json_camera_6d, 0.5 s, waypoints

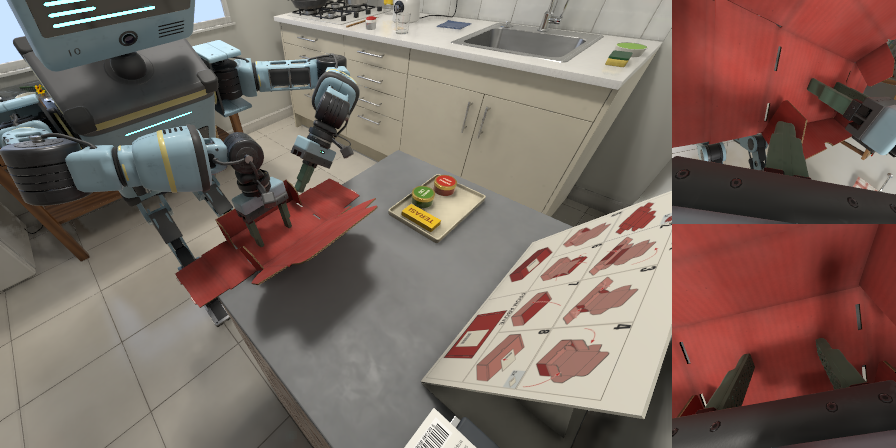R -152 19 732, 18 78 60, -70 52 -48, 74. L -95 -97 791, -41 89 21, -58 -7 -81, 0. Base. Camera 532, -5 -71 -70
{"right": {"position": [-0.152, 0.019, 0.732], "rotation": [0.690, 0.336, -0.642, -0.703, 0.525, -0.481], "gripper": 0.074}, "left": {"position": [-0.095, -0.097, 0.791], "rotation": [0.705, 0.458, -0.542, -0.578, -0.071, -0.813], "gripper": 0.000}, "base": [0.000, 0.000, 0.000]}

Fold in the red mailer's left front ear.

{"right": {"position": [-0.150, 0.028, 0.739], "rotation": [0.689, 0.336, -0.643, -0.702, 0.531, -0.475], "gripper": 0.076}, "left": {"position": [-0.140, -0.070, 0.795], "rotation": [0.705, 0.460, -0.539, -0.575, -0.073, -0.815], "gripper": 0.000}, "base": [0.000, 0.000, 0.000]}
